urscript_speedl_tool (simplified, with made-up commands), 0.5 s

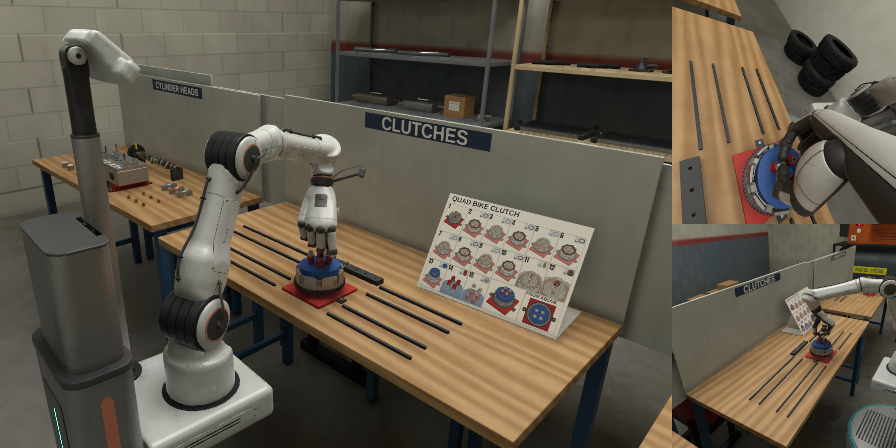R -13 633 1403, 2 98 18, -7 18 -98, 0, tips 24 52 155, 33 78 157, 9 64 89, -14 60 80, -31 59 73. Base. Camera 755, 1 36 93, 100 -2 0

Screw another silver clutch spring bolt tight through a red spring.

speedl(in_tool([0.002, -0.004, 0.001, 0.00, 0.33, 1.68]), a=5)
rq_move(255)
set_thumb([0.002, -0.001, 0.000])
set_index([-0.001, -0.002, -0.003])
set_middle([0.000, 0.000, 0.000])
set_ring([0.000, 0.000, 0.000])
set_little([0.000, 0.000, 0.000])
set_base([0.000, 0.000, 0.000])
